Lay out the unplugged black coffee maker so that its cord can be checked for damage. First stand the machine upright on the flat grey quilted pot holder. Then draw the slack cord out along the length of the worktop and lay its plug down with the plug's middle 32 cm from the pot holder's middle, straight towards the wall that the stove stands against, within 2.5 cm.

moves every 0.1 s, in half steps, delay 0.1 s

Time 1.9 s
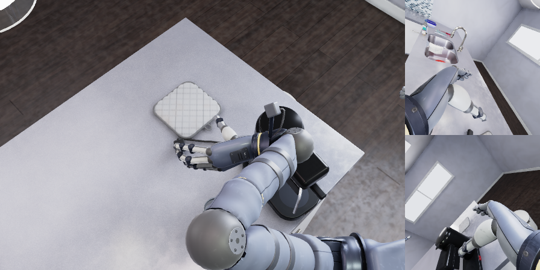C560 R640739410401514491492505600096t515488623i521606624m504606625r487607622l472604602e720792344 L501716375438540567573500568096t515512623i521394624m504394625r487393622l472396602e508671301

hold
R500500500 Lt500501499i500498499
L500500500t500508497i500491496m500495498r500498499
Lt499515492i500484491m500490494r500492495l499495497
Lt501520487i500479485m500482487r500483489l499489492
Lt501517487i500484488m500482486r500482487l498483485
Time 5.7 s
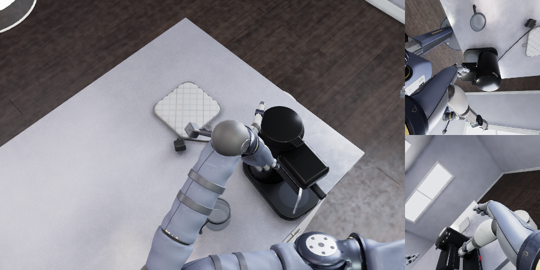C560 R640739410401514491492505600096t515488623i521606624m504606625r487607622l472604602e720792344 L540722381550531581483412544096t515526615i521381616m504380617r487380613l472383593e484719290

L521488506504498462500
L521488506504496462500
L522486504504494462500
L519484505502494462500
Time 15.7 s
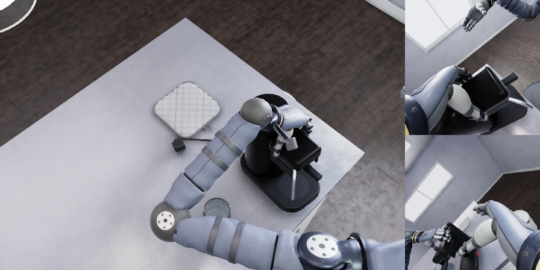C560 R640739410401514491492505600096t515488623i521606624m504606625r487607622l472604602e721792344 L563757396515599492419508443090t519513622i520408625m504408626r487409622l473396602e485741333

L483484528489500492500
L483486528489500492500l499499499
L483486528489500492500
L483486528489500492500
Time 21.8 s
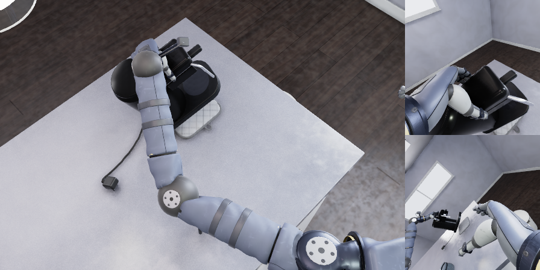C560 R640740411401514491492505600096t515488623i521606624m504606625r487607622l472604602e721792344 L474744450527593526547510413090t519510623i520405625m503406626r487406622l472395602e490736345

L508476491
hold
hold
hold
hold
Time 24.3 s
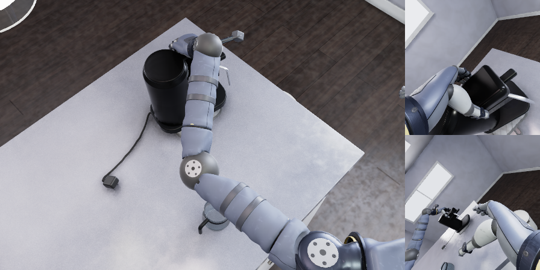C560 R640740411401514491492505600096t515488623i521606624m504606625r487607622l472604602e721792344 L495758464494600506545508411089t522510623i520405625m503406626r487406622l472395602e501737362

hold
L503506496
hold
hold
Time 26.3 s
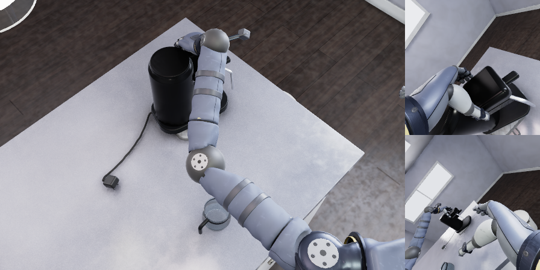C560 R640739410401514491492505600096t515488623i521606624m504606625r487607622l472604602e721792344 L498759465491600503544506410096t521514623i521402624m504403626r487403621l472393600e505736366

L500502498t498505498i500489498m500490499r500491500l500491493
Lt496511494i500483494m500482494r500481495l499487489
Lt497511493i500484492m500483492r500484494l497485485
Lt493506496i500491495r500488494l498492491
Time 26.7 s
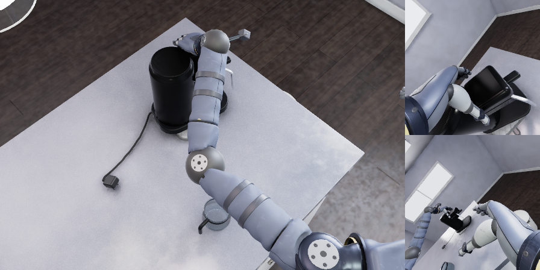C560 R640739410401514491492505600096t515488623i521606624m504606625r487607622l472604602e720792344 L498759465491600502544506411096t518524617i521386619m503386621r487386618l471381590e505736365

L500500498t497501499r500495497l499497497
Ll500501501
Lt501499499l501503503
Ll501504504
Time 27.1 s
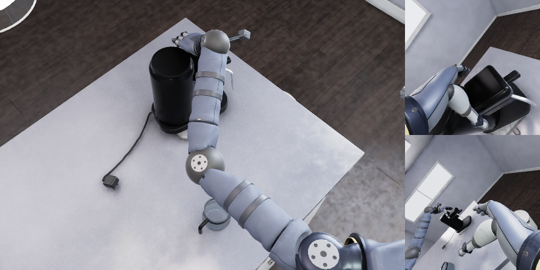C560 R640739410401514491492505600096t515488623i521606624m504606625r487607622l472604602e720792344 L498759465491600503544506411096t515525617i521382617m503382618r487381615l471380589e504736365

Ll501504504
hold
hold
Lt499500500
hold
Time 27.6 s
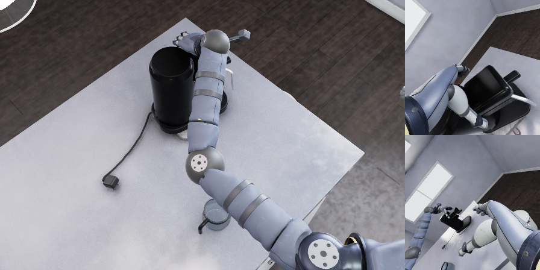C560 R640739410401514491492505600096t515488623i521606624m504606625r487607622l472604602e721792344 L498759465491600502544506411096t515524616i521382617m503382618r487381615l472384594e504736365

L500500502502500500500
L497504504504498503500
L495506503504498503500
hold
hold
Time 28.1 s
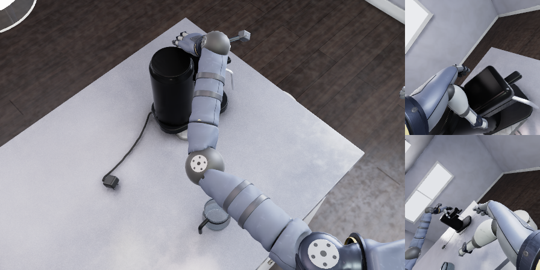C560 R640739410401514491492505600096t515488623i521606624m504606625r487607622l472604602e721792344 L497760466490599504545508411096t515524616i521382617m503382618r487381615l472384594e504737365

hold
L498480498
L497458495
L499436496
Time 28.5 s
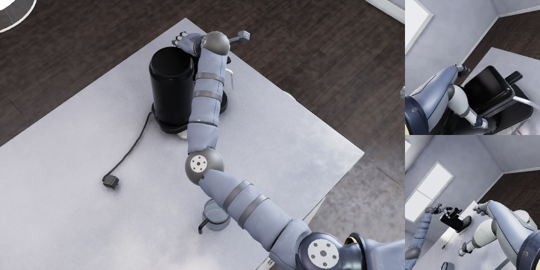C560 R640739410401514491492505600096t515488623i521606624m504606625r487607622l472604602e721792344 L497759466490599504545509411096t515524616i521382617m503382618r487381615l472384594e504737365

L503424496
L502432498
L502452498
L502476500
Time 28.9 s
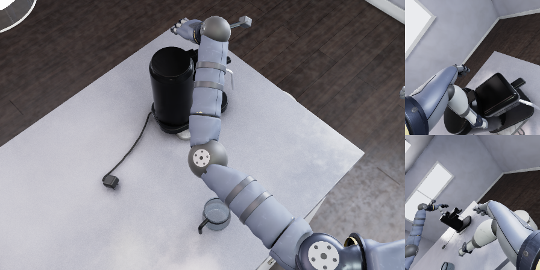C560 R640739410401514491492505600096t515488623i521606624m504606625r487607622l472604602e721792344 L497745465490599504545509411096t515524616i521382617m503382618r487381615l472384594e506730367

hold
hold
hold
hold
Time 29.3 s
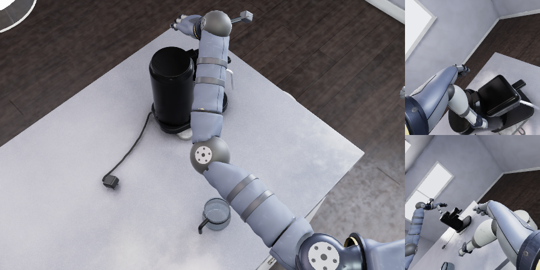C560 R640739410401514491492505600096t515488623i521606624m504606625r487607622l472604602e721792344 L497742465490599504545509411096t515524616i521382617m503382618r487381615l472384594e507729368

Lt500499501i501502501m501500500r500502500
Lt501496503i502506504m501503502r500523504l500509506
Lt502492505i502509506m502507505r501561492l503540513
Lt502491506i502510506m502510506r502571464l506569494
Lt502493504m502508504r502547453l506563464
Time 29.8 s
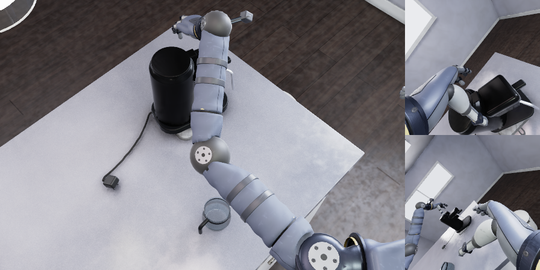C560 R640739410401514491492505600096t515488623i521606624m504606625r487607622l472604602e721792344 L497742465490599504545509411096t516518620i523388622m505387622r488429614l474412606e507729368

Lt499495502m501505502r501517463l504533455
Lt498498501r501503484l501505474
Lr501501494l500500491
Lt499497501i500503501m500502500r501500497l501500497
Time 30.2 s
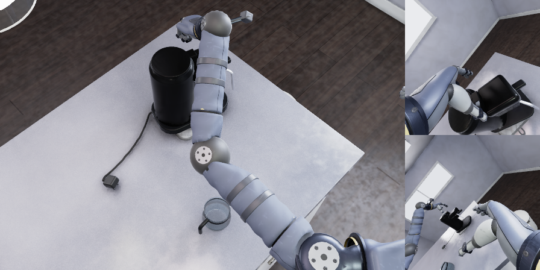C560 R640739410401514491492505600096t515488623i521606624m504606625r487607622l472604602e721792344 L497742465490599504545509411096t515513623i524394624m506394625r490460568l478461562e507729368

L497496483503500505500t500487501i500512501m500510500
L491492460509502510500t500487501i500514501m500513500
L483490430516502515500t500488500i500512500m500513500
L477488409519504519500t500499500i500499500m500501500e422518400
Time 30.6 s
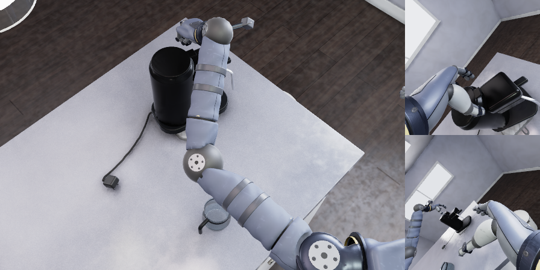C560 R641739411401514491492505600096t515488623i521606624m504606625r487607622l472604602e721792344 L496741460485598509544515411079t515500624i524407626m506405625r490460566l479461560e503731364

L473490396520506524500t500483500i499508500m500509500r500500499l500499498
L471494396518506525500t500495500i500504500m500505500r499500500l500500499
L468502399518508527500m500505500
L464510401515512529500t500492500i500504500m500506500
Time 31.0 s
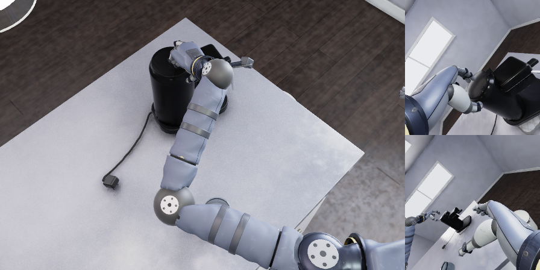C560 R640739410401514491491505600096t515488623i521606624m504606625r487607622l472604602e721792344 L489738439468592524536535414062t515490625i523413626m506413625r490460565l479461559e487734340

L457522404511514528500t500502500i500501500m500501500l500500501
L454532409508516528500
L453544415502520527500i500498500
L454556423497522528500e509466374
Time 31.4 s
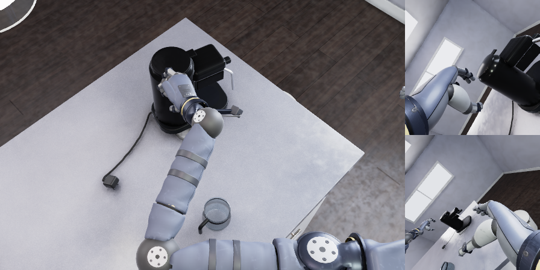C560 R640739410401514491492505600096t515488623i521606624m504606625r487607622l472604602e721792344 L480743420452580536517548414062t515491625i523415626m506414625r490460566l478461560e481731310

L453564431494520525500
L454570437490520525500
L455576442484520524500
L456580446480520523500
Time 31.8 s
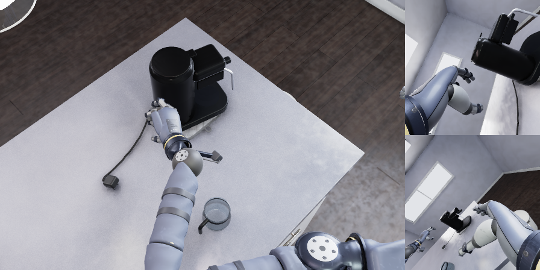C560 R640739410401514491492505600096t515488623i521606624m504606625r487607622l472604602e721792344 L470757405443572539494544410064t515493625i523414626m506414625r490460566l478461560e484724287

L456580448480520521500
L456580450478518521500
L453580452476516520500
L455582454476516520500
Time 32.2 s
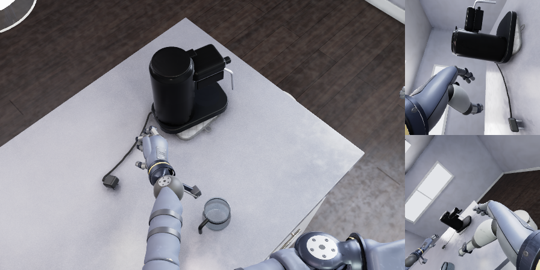C560 R640739410401514491492505600096t515488623i521606624m504606625r487607622l472604602e721792344 L460774394437568537475527407064t515493625i523414626m506414625r490460566l478461560e487720279

L457580454476516520500
L459574457477516518500
L466560464479512515500
L474544473486508510500
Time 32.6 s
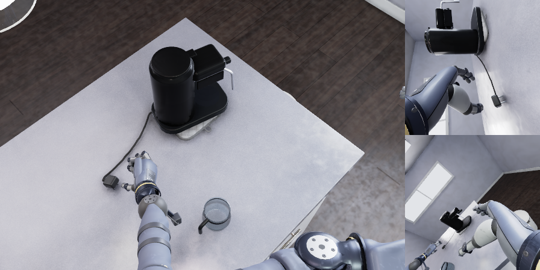C560 R640739410401514491492505600096t515488623i521606624m504606625r487607622l472604602e721792344 L451790384432565533462507408064t515493625i523414626m506414625r490460566l478461560e487720278

L486526486493506507500
hold
L500502498498500500500
hold
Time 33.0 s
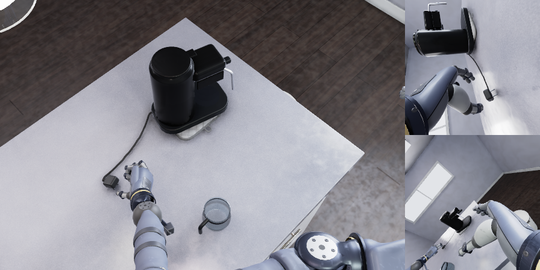C560 R640739410401514491492505600096t515488623i521606624m504606625r487607622l472604602e721792344 L448795381430564532458500409064t515493625i523414626m506414625r490460566l478461560e487722278

hold
L498502502
L488512508
L479526515502498500500
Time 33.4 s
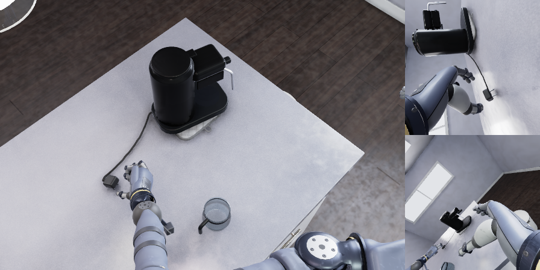C560 R640739410401514491492505600096t515488623i521606624m504606625r487607622l472604602e721792344 L447796382430564532459500409064t515493625i523414626m506414625r490460566l478461560e486722280

L475534518502496500500
L473534518
L471532515500496498500
L473530514
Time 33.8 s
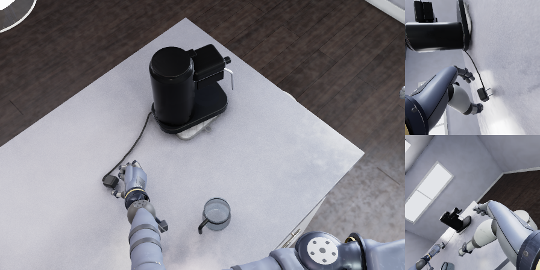C560 R640739410401514491492505600096t515488623i521606624m504606625r487607622l472604602e721792344 L442803385430564531460501408064t515493625i523414626m506414625r490460566l478461560e485728283

L476526512
L476522512
L476522510
L478520509
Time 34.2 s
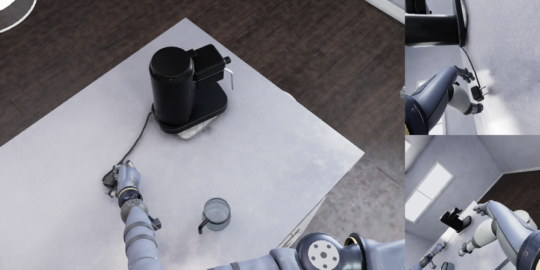C560 R640739410401514491492505600096t515488623i521606624m504606625r487607622l472604602e721792344 L436808388430565530461501408064t515493625i523414626m506414625r490460566l478461560e483734287

L487512506
hold
hold
hold
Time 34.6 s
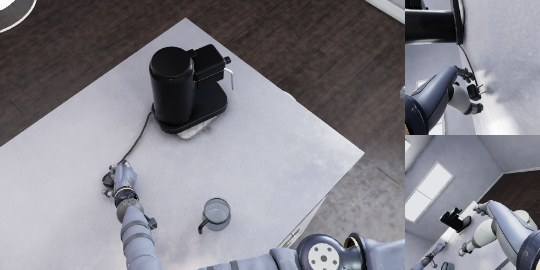C560 R640739410401514491492505600096t515488623i521606624m504606625r487607622l472604602e721792344 L434811389430565530461501408064t515493625i523414626m506414625r490460566l478461560e483737290

Lt500495500i500504500m500505500
hold
Lt500495500i500504500m500505500
Lt500496500i500504500m500505500
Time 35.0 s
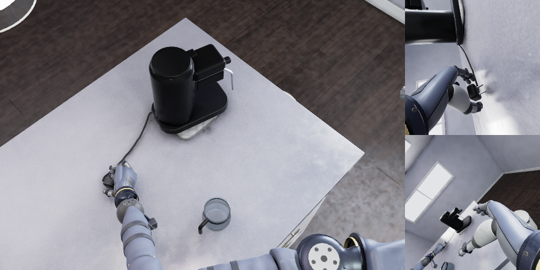C560 R640739410401514491492505600096t515488623i521606624m504606625r487607622l472604602e721792344 L434810389430564530461501408056t515489625i523417626m506418625r490460566l478461560e483737290

Lt500496500i500504500m500505500
Lt500496500i500505500m500505500
Lt500496500i500505500m500505500
Lt500496500i500506500m500505500
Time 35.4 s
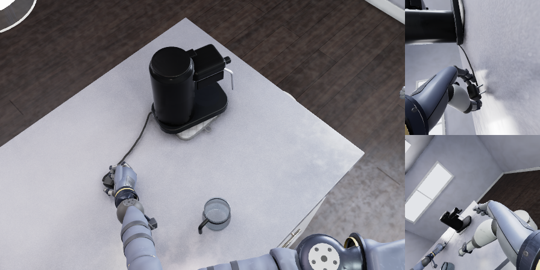C560 R640739410401514491492505600096t515488623i521606624m504606625r487607622l472604602e721792344 L434810389430564530461501408044t515484625i523423626m506425625r490460566l478461560e483737290

Lt500496500i500506500m500505500
Lt500496500i500506500m500505500
Lt500495500i500506500m500505500
Lt500495500i500506500m500505500
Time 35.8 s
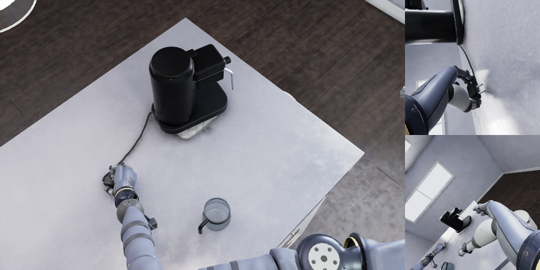C560 R640739410401514491492505600096t515488623i521606624m504606625r487607622l472604602e721792344 L434810389430564530461501408035t515480625i523430626m506430625r490460566l478461560e483737290

Lt500500499i500504500m500499500
Lt500492499i500504499m500503499r500500499l501500499
Lt501483496i499507497m500506497r500500497l501500497
Lt502477495i499510497m500510497
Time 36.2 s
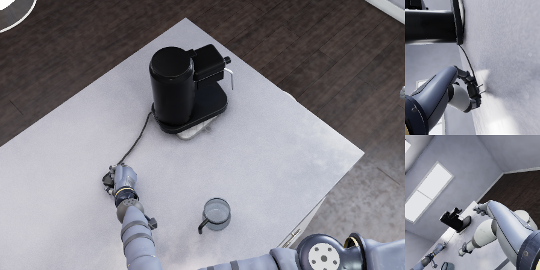C560 R640739410401514491492505600096t515488623i521606624m504606625r487607622l472604602e721792344 L434810389430564530461501408032t515479625i524432626m506431625r490460565l479461559e483737290

Lt502479495r500500497l501500497
Lt502479495i499511497m499510497r500500497l501500497
hold
Lr500500497l500500498
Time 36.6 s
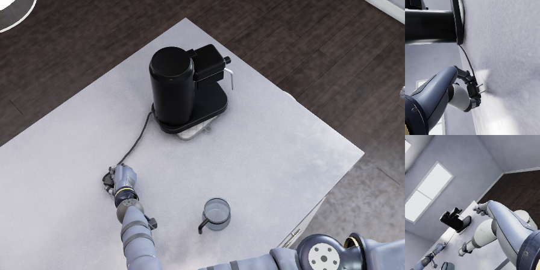C560 R640739410401514491492505600096t515488623i521606624m504606625r487607622l472604602e721792344 L434810389430564530461501408031t515478624i524432625m506432625r490460561l479461555e483737290

Lr500499497l500500498
L500490502
L499474508r500499498l500499498
L500468524500498500500
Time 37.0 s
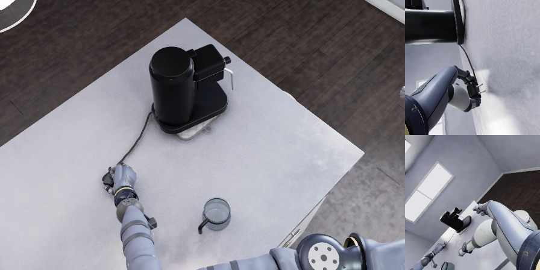C560 R640739410401514491492505600096t515488623i521606624m504606625r487607622l472604602e721792344 L434808389430564530461501408031t515478624i524433625m506432625r490460558l479460553e483735290

L501474543500496500500
L505488556500494500500r500499499l500499499
L508500560500492500500
L515506557500494500500
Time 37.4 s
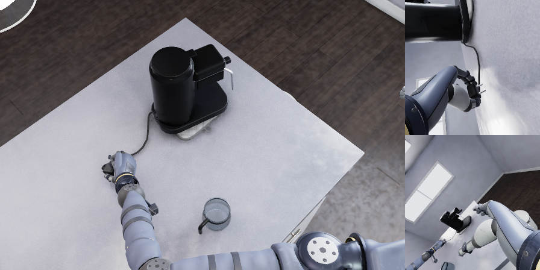C560 R640739410401514491492505600096t515488623i521606624m504606625r487607622l472604602e721792344 L434805398429565528465501406031t515478624i524433625m506432625r490459557l478459552e481731297

L520506552500496502500r500499499l500499499
L523504546502496502500
L525504545502496500500
L523504542
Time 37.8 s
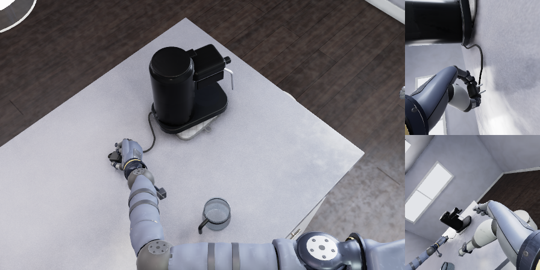C560 R640739410401514491492505600096t515488623i521606624m504606625r487607622l472604602e721792344 L438807409427564525468501405031t515478624i524433625m506432625r490458556l478458551e481733307

L518506536500498500500
L508504515
L494502487
L484500465
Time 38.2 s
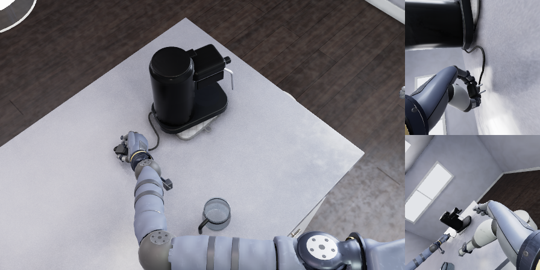C560 R640739411401514491492505600096t515488623i521606624m504606625r487607622l472604602e721792344 L440808414427564524469501405031t515478625i524433625m506432625r490458556l478458551e481736313

L479502456
L479504456
L481506458
L481508466
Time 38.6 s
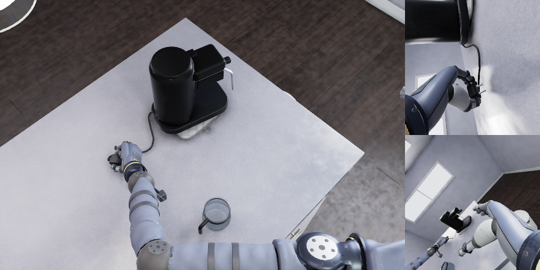C560 R640739410401514491492505600096t515488623i521606624m504606625r487607622l472604602e721792344 L436809405427564525469501405031t515478625i524433625m506432625r490458556l478458551e481734307

L488514478
L492512487
L499506494
hold
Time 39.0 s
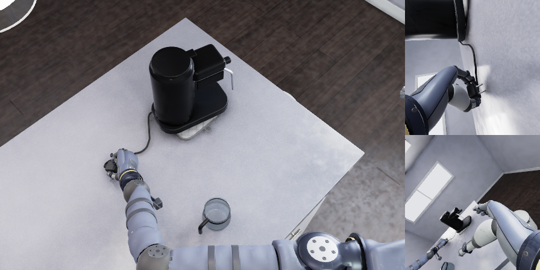C560 R640739410401514491492505600096t515488623i521606624m504606625r487607622l472604602e721792344 L434811401427564525469502405031t515478624i524433625m506432625r490458556l478458551e481733305

hold
hold
Lt501489498i499505499m500505499
Lt500501500i500501500m500501500
